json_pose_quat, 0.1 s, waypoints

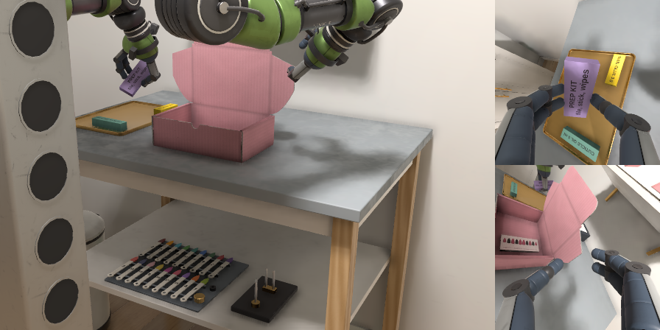R 493 -203 976, 64 69 -35, 66 -26 70, 41, tips 0 -30 145, 12 29 147, -12 29 147. L 560 284 875, 39 49 -78, 22 -87 -44, 35, tips 0 26 145, 12 -26 147, -12 -26 146. Base. Camera -609 -677 1170, 83 45 -34, 48 -88 2
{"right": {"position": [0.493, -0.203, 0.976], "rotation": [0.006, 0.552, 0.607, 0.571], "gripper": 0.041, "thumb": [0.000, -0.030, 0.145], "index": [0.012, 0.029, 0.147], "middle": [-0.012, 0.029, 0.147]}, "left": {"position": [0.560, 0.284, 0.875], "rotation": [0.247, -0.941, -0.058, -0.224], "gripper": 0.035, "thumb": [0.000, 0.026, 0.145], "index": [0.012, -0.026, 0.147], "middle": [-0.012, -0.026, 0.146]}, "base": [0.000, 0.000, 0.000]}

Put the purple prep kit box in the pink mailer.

{"right": {"rotation": [0.007, 0.551, 0.610, 0.570], "index": [0.012, 0.028, 0.147]}, "left": {"position": [0.542, 0.271, 0.888], "rotation": [0.371, -0.876, 0.211, -0.225], "gripper": 0.020, "thumb": [0.000, 0.019, 0.143], "index": [0.012, -0.018, 0.145], "middle": [-0.012, -0.019, 0.145]}}
